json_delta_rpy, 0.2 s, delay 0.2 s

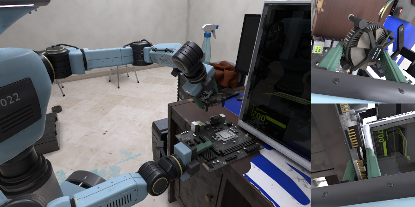R 577 245 7, 58 82 1, -1 -1 100, 14. L 544 396 109, 30 48 -83, 44 70 56, 71. Camera 608 -245 431, -34 80 -48, 92 38 -3

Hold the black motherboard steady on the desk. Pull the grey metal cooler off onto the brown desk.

{"right": {"position": {"x": 0.0, "y": 0.1, "z": 0.0}, "grip": 0.00}, "left": {"position": {"x": -7.1, "y": 7.4, "z": -27.4}, "grip": 0.55}}
